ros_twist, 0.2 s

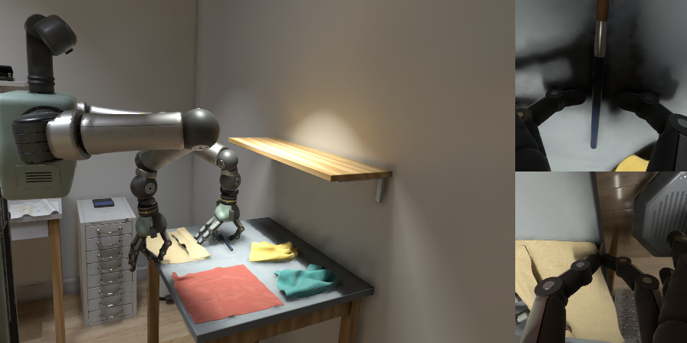R 351 -104 24, 17 0 -99, -99 0 -17, 0, tips 0 -10 146, 23 78 145, 0 7 148, -23 78 145. L 616 2 1, -3 1 -100, 100 -3 -3, 31, tips 0 25 129, 23 -103 129, 0 -23 130, -23 -102 130. Base. Camera 162 -1187 560, 42 88 -22, 91 -42 7

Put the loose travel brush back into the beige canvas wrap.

right_twist: {linear: {x: 0.000, y: 0.000, z: 0.000}, angular: {x: 0.00, y: 0.00, z: 0.00}}
right_gripper: {position: 0.000}
right_thumb: {thumb_x: 0.000, thumb_y: 0.000, thumb_z: 0.000}
right_index: {index_x: 0.000, index_y: 0.000, index_z: 0.000}
right_middle: {middle_x: 0.000, middle_y: 0.000, middle_z: 0.000}
right_ring: {ring_x: 0.000, ring_y: 0.000, ring_z: 0.000}
left_twist: {linear: {x: 0.000, y: 0.000, z: 0.000}, angular: {x: 0.00, y: 0.00, z: 0.00}}
left_gripper: {position: 0.021}
left_thumb: {thumb_x: 0.000, thumb_y: -0.015, thumb_z: 0.000}
left_index: {index_x: 0.000, index_y: 0.000, index_z: 0.000}
left_middle: {middle_x: 0.000, middle_y: 0.015, middle_z: 0.000}
left_ring: {ring_x: 0.000, ring_y: 0.000, ring_z: 0.000}
cmd_vel: {linear: {x: 0.000, y: 0.000}, angular: {z: 0.00}}
